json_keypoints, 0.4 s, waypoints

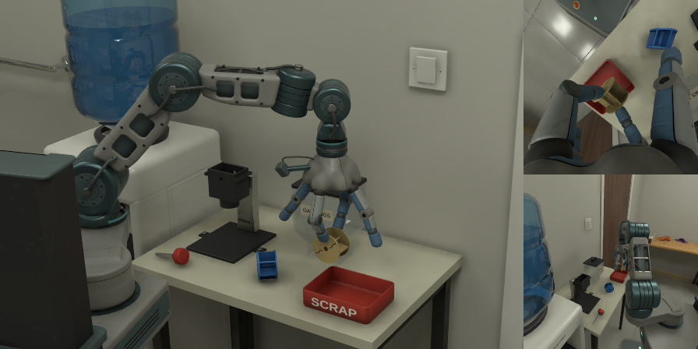R 329 -375 941, 0 1 -100, 97 -25 0, 34, tips 0 -29 157, 109 0 150, 0 25 157, -98 0 156. Camera -1155 -788 1659, 87 33 -36, 34 -94 -4
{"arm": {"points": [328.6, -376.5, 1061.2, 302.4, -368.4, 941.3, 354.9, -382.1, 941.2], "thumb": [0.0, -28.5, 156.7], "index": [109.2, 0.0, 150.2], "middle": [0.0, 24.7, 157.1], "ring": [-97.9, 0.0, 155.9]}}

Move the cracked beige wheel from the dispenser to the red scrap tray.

{"arm": {"points": [328.9, -411.0, 1013.2, 309.7, -406.0, 893.2, 347.9, -416.6, 893.2], "thumb": [0.0, -16.5, 151.4], "index": [108.7, 0.0, 150.4], "middle": [0.0, 4.3, 147.4], "ring": [-97.6, 0.0, 156.0]}}
